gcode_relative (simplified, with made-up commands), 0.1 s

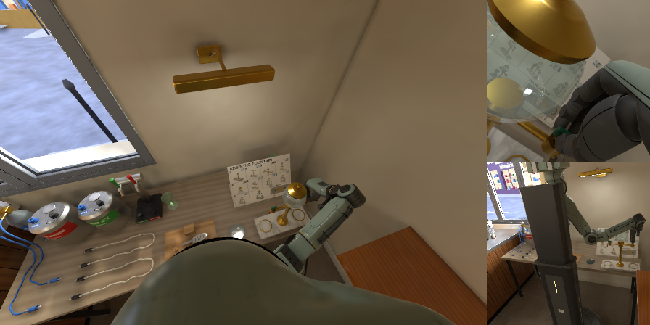R 387 -469 281, 4 0 -100, 100 1 4, 3, tips 19 44 148, 31 66 150, 8 66 150, -13 52 67. Base. Head -18 50. Camera 103 -24 1042, 61 -20 -77, -31 -95 0

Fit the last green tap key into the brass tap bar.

G91 G1 X-0.5 Y0.7 Z-0.2 A0.0 B0.0 C0.0 S0.0
